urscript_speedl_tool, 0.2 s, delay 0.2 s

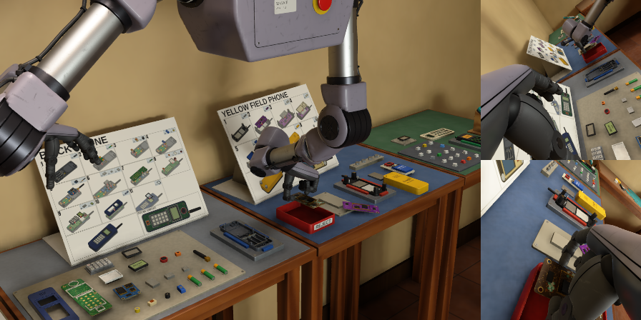R 151 720 1535, 1 100 0, 85 0 53, 27, tips 15 18 109, 23 75 110, 5 45 64, -12 42 57, -28 39 52. L -374 474 1181, 14 98 11, -64 17 -75, 96, tips 15 12 123, 26 -105 124, 5 -106 125, -16 -106 122, -40 -102 103. Base. Camera 767, -1 36 93, 100 3 0

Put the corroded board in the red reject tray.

speedl(in_tool([-0.046, -0.037, -0.040, 0.09, 0.56, 0.00]), a=5) # right
rq_move(225) # right
set_thumb([0.000, 0.000, 0.000]) # right
set_index([0.000, 0.000, 0.000]) # right
set_middle([0.000, 0.000, 0.000]) # right
set_ring([0.000, 0.000, 0.000]) # right
set_little([0.000, 0.000, 0.000]) # right
speedl(in_tool([0.000, 0.000, 0.000, 0.00, 0.00, 0.00]), a=5) # left
rq_move(0) # left
set_thumb([0.000, 0.000, 0.000]) # left
set_index([0.000, 0.000, 0.000]) # left
set_middle([0.000, 0.000, 0.000]) # left
set_ring([0.000, 0.000, 0.000]) # left
set_little([0.000, 0.000, 0.000]) # left
set_base([0.000, 0.002, 0.00])
